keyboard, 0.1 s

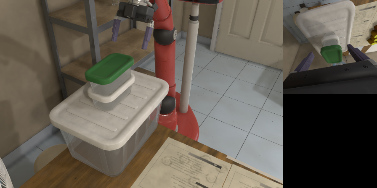R -43 397 823, -23 89 -39, 86 0 -51, 110. Camera 761, 0 60 80, 100 1 0

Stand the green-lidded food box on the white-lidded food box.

esc
